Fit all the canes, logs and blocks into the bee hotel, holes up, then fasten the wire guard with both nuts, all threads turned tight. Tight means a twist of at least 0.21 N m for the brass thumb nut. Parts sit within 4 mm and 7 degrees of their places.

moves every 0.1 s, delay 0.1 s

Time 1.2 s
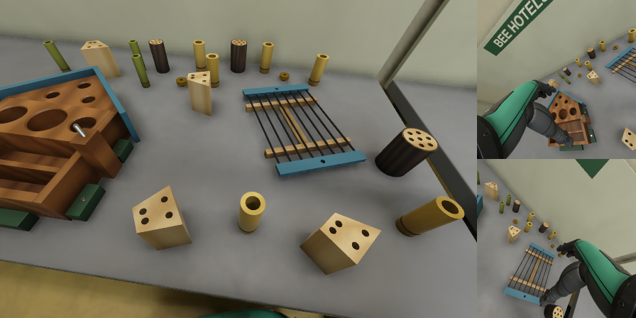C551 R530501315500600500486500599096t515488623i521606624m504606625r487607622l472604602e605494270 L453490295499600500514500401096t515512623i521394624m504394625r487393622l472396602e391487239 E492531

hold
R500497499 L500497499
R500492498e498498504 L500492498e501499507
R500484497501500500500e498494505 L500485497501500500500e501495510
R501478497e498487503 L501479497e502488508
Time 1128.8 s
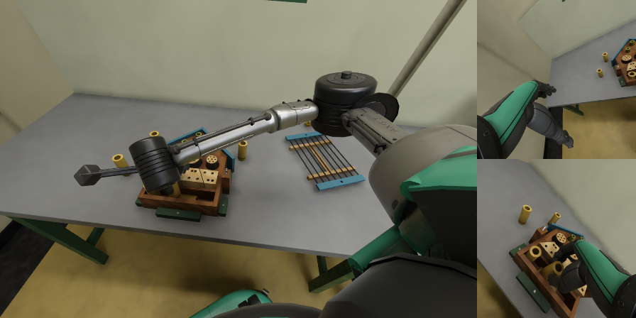C548 R461599321498600501476499597023t516529624i524566624m507567625r490543556l478542551e547543329 L384525275500600500531500405096t515512623i521394624m504394625r487393622l472396602e381525182 E472543

R500482500t501512497i499495499
R500478500
R500481500
R500489500t501510497m500495498e499492501
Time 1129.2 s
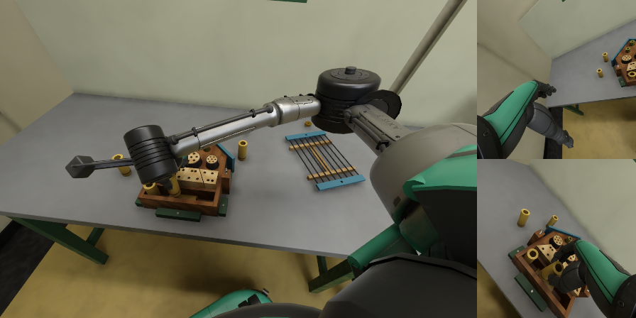C548 R461593321498600501476499597023t515529624i523566625m506567625r490543556l478542551e547541330 L384525275500600500531500405096t515512623i521394624m504394625r487393622l472396602e381525182 E472543

R500494500i499496499
R500497500
R500498500t501510498
Rt501511497
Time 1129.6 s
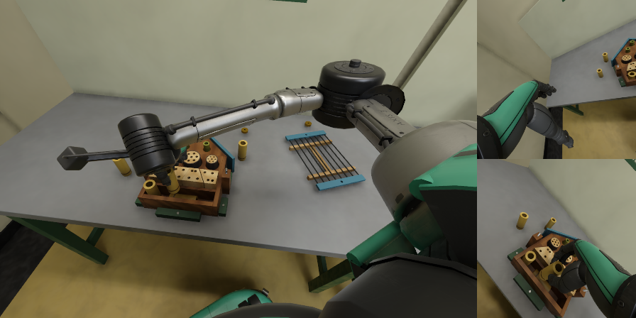C548 R461590321498600501476499597023t515529624i523566625m506567625r490543556l478542551e547539330 L384525275500600500531500405096t515512623i521394624m504394625r487393622l472396602e381525182 E472543

Rt501512497i500495499m500494498
hold
Rt500511497
hold
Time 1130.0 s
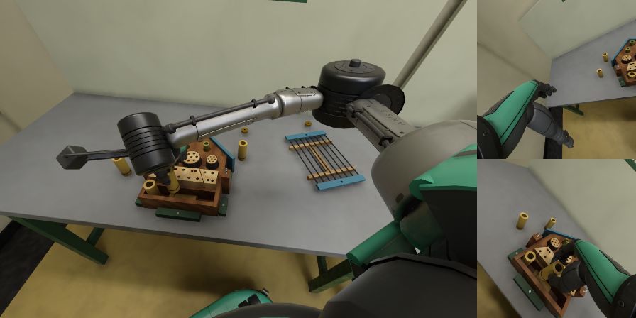C548 R461590321498600501476499597023t515529624i524566625m506567625r490543556l478542551e547539330 L384525275500600500531500405096t515512623i521394624m504394625r487393622l472396602e381525182 E472543

R500498500t500510498
R500491500i499496499m500495499
R498482500
R487471501t501509498
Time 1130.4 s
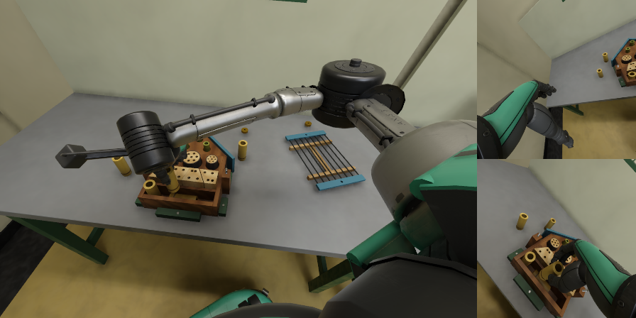C548 R461589321498600501476499597023t515529624i524566625m506567625r490543556l478542551e547538330 L384525275500600500531500405096t515512623i521394624m504394625r487393622l472396602e381525182 E472543

R471465501t501508498i499497499m500496498
R452473502t501507498e456486496
R439486503501500501500t500506498i500498499e445490490
R432496504501500502500i500497499e443495485
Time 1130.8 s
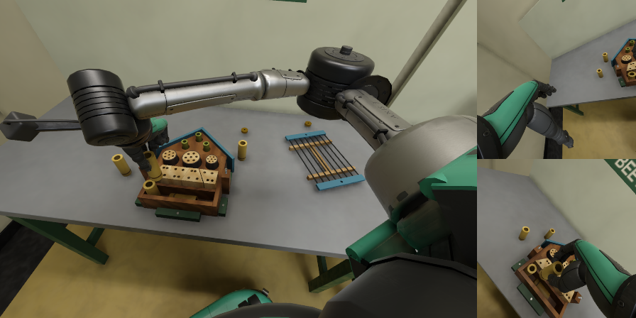C548 R450577322498600501476499597023t515529624i523566625m506567625r490543556l478542551e536533329 L384525275500600500531500405096t515512623i521394624m504394625r487393622l472396602e381525182 E472543

R431501504t500510498i500496499m500495499e442499479
R433510504t501512497i499495499m500494498e446503475
R440521504t501513497e451508472
R461540503i499494499m500493498e468517479
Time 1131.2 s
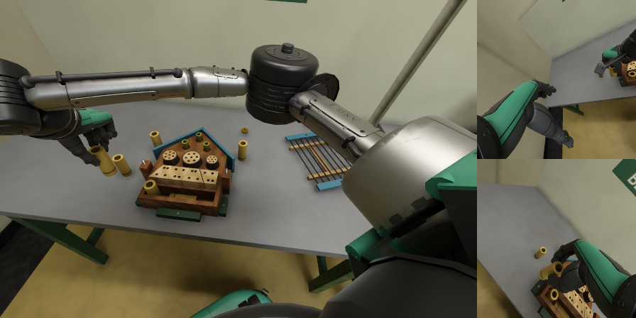C548 R423577323497600501476498597023t515529624i523566625m506567625r490543556l478542551e513533321 L384525275500600500531500405096t515512623i521394624m504394625r487393622l472396602e381525182 E472543

R483555502e487525489
R497557501t500511497e498530495
R501547501t500510497i499495499m500494498e502532495
R501531500t500509498i499496499m500495498e501524495
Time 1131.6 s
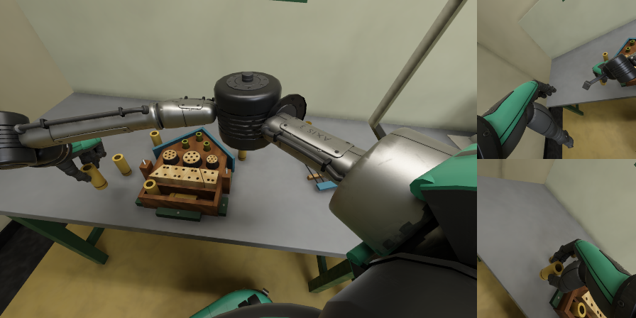C548 R412596324497600501476498597022t515529624i523566625m506567625r490543556l478542551e504541315 L384525275500600500531500405096t515512623i521394624m504394625r487393622l472396602e381525182 E472543

R501518500t500508498
R500508500
R500505500i500497499m501496499
hold
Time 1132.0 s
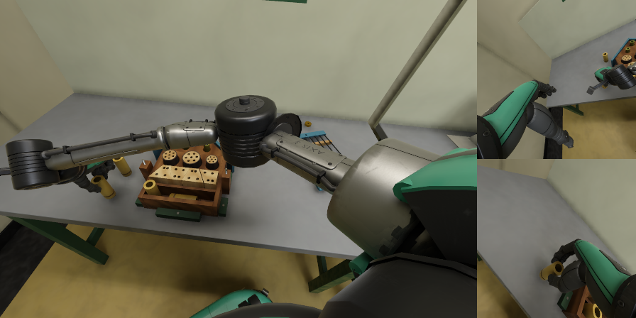C548 R412605324496600502476498597023t515529624i523566625m506567625r490543556l478542551e505548313 L384525275500600500531500405096t515512623i521394624m504394625r487393622l472396602e381525182 E472543

hold
Rt501508498
hold
hold
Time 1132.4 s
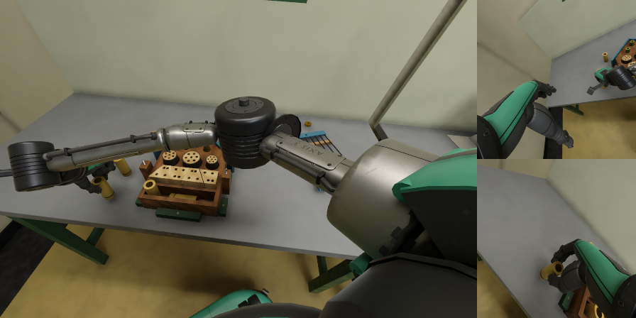C548 R412606324496600502476498597023t515529624i524566625m507567625r490543556l478542551e504548313 L384525275500600500531500405096t515512623i521394624m504394625r487393622l472396602e381525182 E472543

R500503500
R500505500500500499500
R501506499
R501504500501500499500
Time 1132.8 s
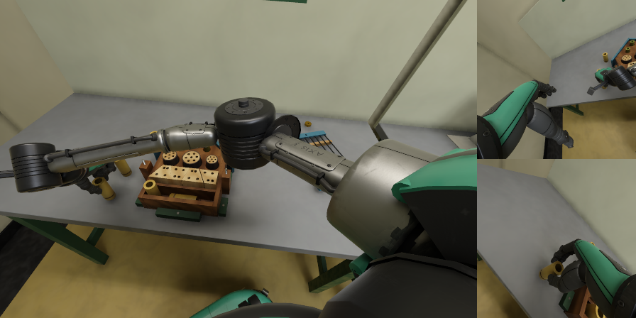C548 R412607324497600502476498597023t515529624i524566625m507567625r490543556l478542551e504549313 L384525275500600500531500405096t515512623i521394624m504394625r487393622l472396602e381525182 E472543

R500503500
R500502500500500499500
hold
hold
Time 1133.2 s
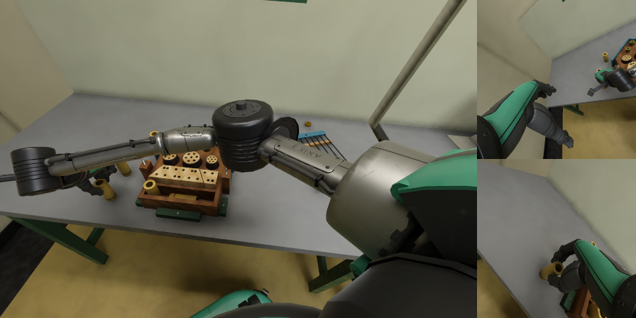C548 R412608324498600502476497597023t515529624i524566625m507567625r490543556l478542551e504549312 L384525275500600500531500405096t515512623i521394624m504394625r487393622l472396602e381525182 E472543

hold
Rt500504499i500498500m500497499
Rt501500500i500499500m500499500
Rt500499500i500501500m500501500
Rt500499500i500502500m500502500
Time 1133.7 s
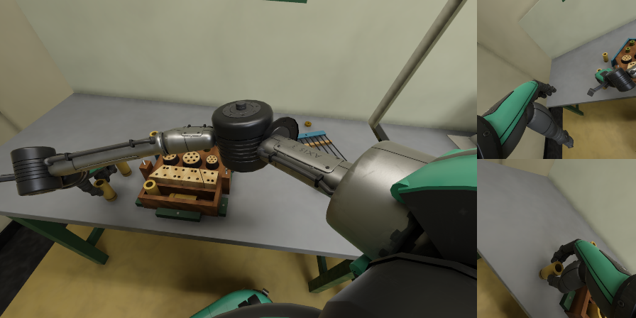C548 R412608324498600502476498597025t516527624i524566625m507568626r490543556l478542551e504549312 L384525275500600500531500405096t515512623i521394624m504394625r487393622l472396602e381525182 E472543

Rt500498500i500503500m500503500
Rt500497500i500503500m500503500
Rt500491500i500509500m500508500r500498503l500499503
Rt500488500i500511500m500510500r500497504
Ri500508500r500498506l501498506
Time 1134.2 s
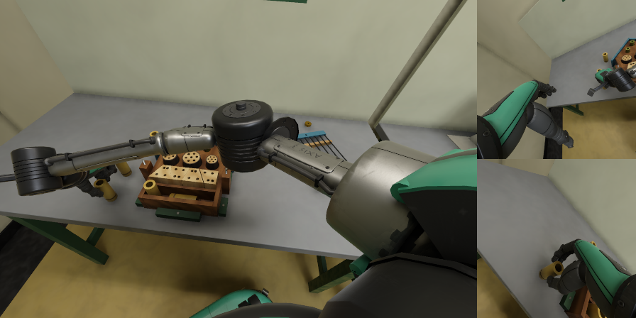C548 R412608324498600502476498597034t516523624i524572625m507573626r490542557l478542551e504549312 L384525275500600500531500405096t515512623i521394624m504394625r487393622l472396602e381525182 E472543

Rl500499503
Ri500501500m499501500l500500503
Rr500500502l500500502
Rr500500502
Rr500500502
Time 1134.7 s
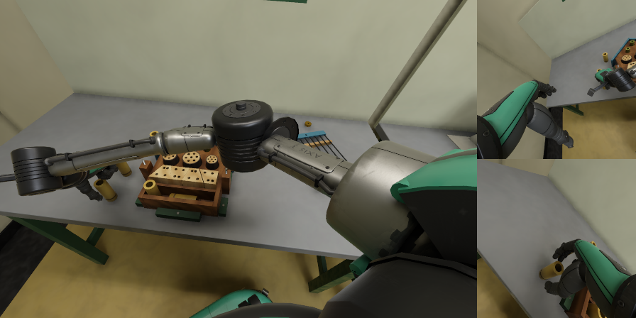C548 R412608324498600502476498597051t516514624i524580625m506580626r490540563l478540558e504549312 L384525275500600500531500405096t515512623i521394624m504394625r487393622l472396602e381525182 E472543

Rr500500502l501500501
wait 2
R500492500l500499501
R500483500
R500469500
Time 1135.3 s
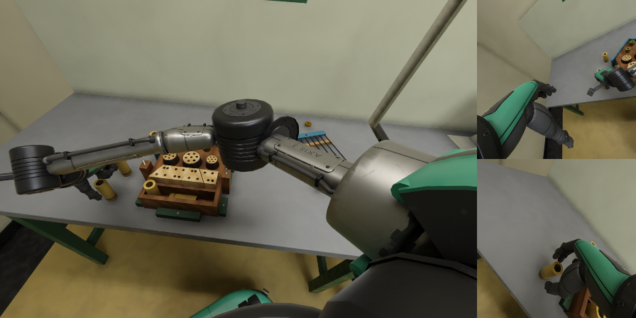C548 R412607324498600502476498597052t516513624i524580625m506580626r490540566l479539559e504549312 L384525275500600500531500405096t515512623i521394624m504394625r487393622l472396602e381525182 E472543

R501459499e501480506
R501456499499500499500
R501461500498500499500
R500472500498500499500
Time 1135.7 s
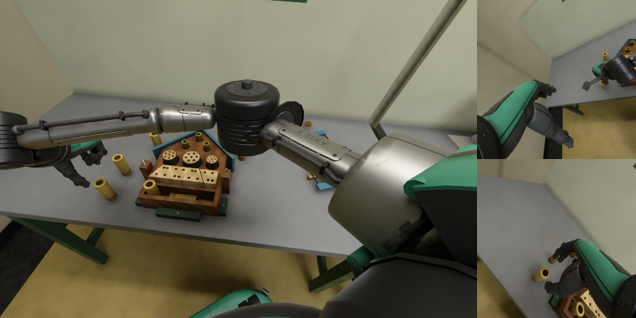C548 R413591324499600501476498597052t516513624i524580625m506580626r490540566l478539560e504542314 L384525275500600500531500405096t515512623i521394624m504394625r487393622l472396602e381525182 E472543

R500482500
R500492499
hold
hold
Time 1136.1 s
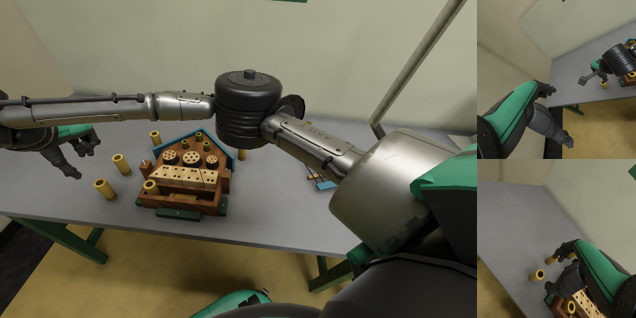C548 R413584324499600500476500597052t516513624i524580625m506580626r490540566l478539560e504539315 L384525275500600500531500405096t515512623i521394624m504394625r487393622l472396602e381525182 E472543

hold
R500507501t500501500m500499500
R500515502t500506500i500498500m500497499r500500499l501500499
R500524502500500499500t499502500m500497500r500500501l501500500
R500528501t500502500m500498500r500500501
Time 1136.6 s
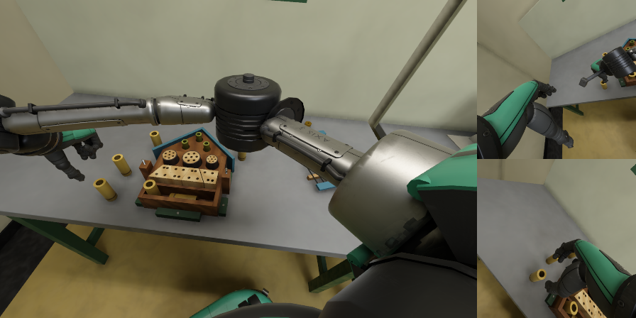C548 R413588324500600500476500597047t516516624i524579625m506579625r490540565l479539559e504540315 L384525275500600500531500405096t515512623i521394624m504394625r487393622l472396602e381525182 E472543

R500523501t500506499i500496500m500496499r500500499l500500499e499507498
R500514500t500501500i500499500m500499500r500500499l500501500
R500505500t500505500i500497500m500497500l500500499
R500503500t500498500i499500500m500501500r500500501l500500501
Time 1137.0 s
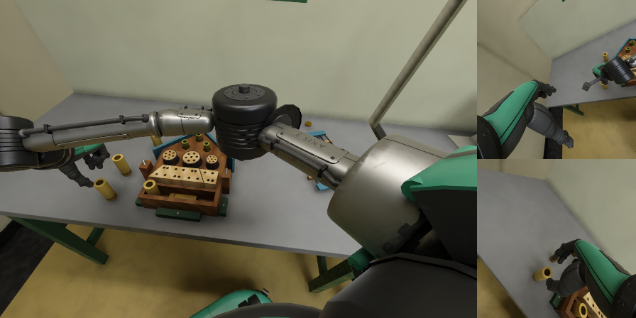C548 R413597324500600500476500597042t515519624i524576625m506576625r490540565l479539559e503543314 L384525275500600500531500405096t515512623i521394624m504394625r487393622l472396602e381525182 E472543

R500501500i499500500
Ri500501500m500501500
hold
hold
R501506500t500502500i500499500
